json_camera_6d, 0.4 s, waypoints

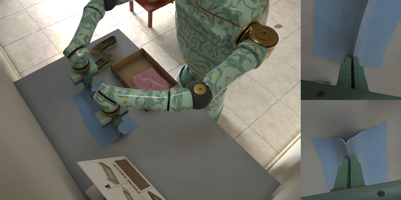R -268 -59 1041, -1 54 84, 80 -50 32, 2. L -140 98 949, -1 52 85, 80 -51 32, 2. Base. Camera 926, 2 -52 -85
{"right": {"position": [-0.268, -0.059, 1.041], "rotation": [-0.594, -0.680, 0.429, 0.804, -0.499, 0.322], "gripper": 0.002}, "left": {"position": [-0.140, 0.098, 0.949], "rotation": [-0.600, -0.685, 0.412, 0.800, -0.506, 0.323], "gripper": 0.002}, "base": [0.000, 0.000, 0.000]}

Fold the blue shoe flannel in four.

{"right": {"position": [-0.273, -0.072, 1.013], "rotation": [-0.595, -0.680, 0.429, 0.803, -0.479, 0.355], "gripper": 0.004}, "left": {"position": [-0.144, 0.084, 0.921], "rotation": [-0.605, -0.683, 0.410, 0.795, -0.486, 0.363], "gripper": 0.005}, "base": [0.000, 0.000, 0.000]}
